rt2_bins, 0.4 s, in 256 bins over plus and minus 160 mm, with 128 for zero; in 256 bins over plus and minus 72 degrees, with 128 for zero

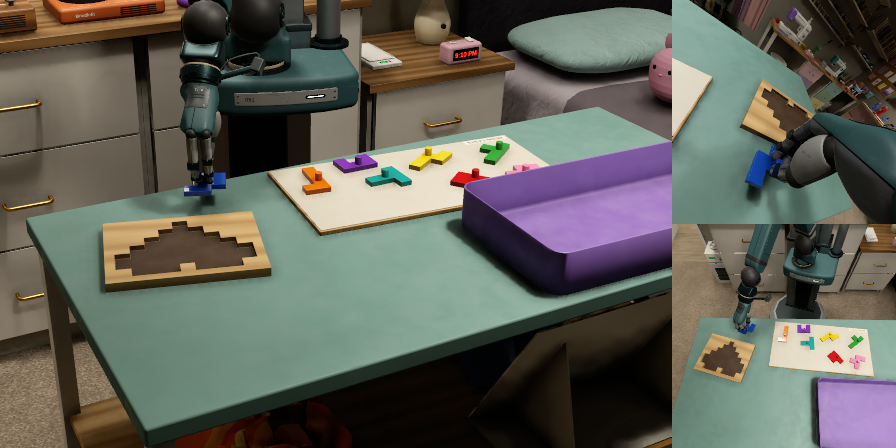R 568 -149 56, 0 0 -100, 95 -31 0, 4, tips 16 37 124, 24 56 125, 6 56 125. Camera 2045 -248 712, -87 18 -45, 20 98 1

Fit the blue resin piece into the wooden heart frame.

0 187 87 142 124 129 129 255 128 128 128 128 128 128 128 128 128
